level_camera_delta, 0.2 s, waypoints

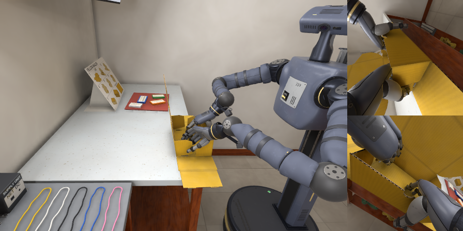R 156 512 851, -2 100 -1, -100 -2 -8, 90, tips 15 -2 125, 21 99 126, 4 106 124, -12 96 122, -28 97 106. L 88 489 698, -68 71 -17, 16 -8 -98, 13, tips 14 -39 124, 22 -83 129, 8 -52 122, -12 -65 121, -28 -75 109. Base. Camera 1326, 2 43 90, 100 -4 0

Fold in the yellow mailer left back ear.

R500510503500499496497t500501500i500501500m500493502r500500500 L503516500499499501487t503482493i499495499m498512494r500500500l500500500 B500500500
